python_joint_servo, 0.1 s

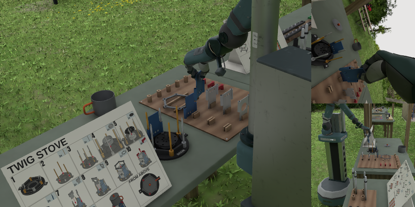R joints -92 14 127 -11 -34, 45 529 227, 33 31 -89, -48 87 13, 0, tips 15 40 124, 20 52 125, 4 53 125. Torso joints 655. Base. Camera -612 -319 737, 44 76 -49, 83 -54 -10
arm.servo_j([-1.611, 0.238, 2.209, -0.186, -0.597])
arm.gripper.move(0.000)
arm.move_thumb(0.015, 0.040, 0.124)
arm.move_index(0.020, 0.052, 0.125)
arm.move_middle(0.004, 0.053, 0.125)
torso.move(0.655)
base.move(0.000, 0.000, 0.000)

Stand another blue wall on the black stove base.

arm.servo_j([-1.612, 0.239, 2.208, -0.186, -0.596])
arm.move_thumb(0.016, 0.050, 0.120)
arm.move_index(0.021, 0.047, 0.123)
arm.move_middle(0.005, 0.050, 0.123)
base.move(0.050, 0.003, 0.113)
